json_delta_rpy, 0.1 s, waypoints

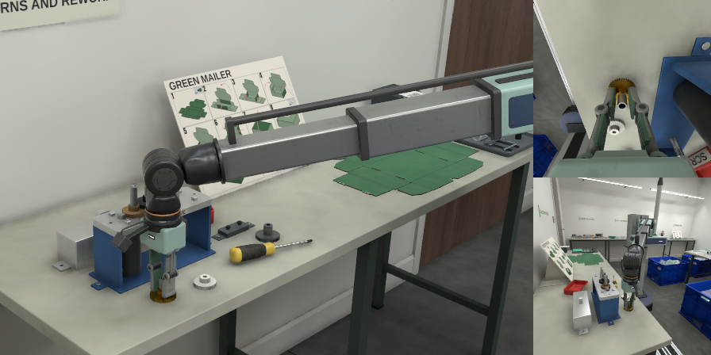R 793 -520 804, 0 0 -100, 0 -100 0, 20. Camera 1678 520 1581, -69 -62 -38, -68 73 5

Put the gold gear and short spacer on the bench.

{"arm": {"rotation": {"roll": 0.0, "pitch": -0.1, "yaw": 0.4}, "grip": 0.33}}
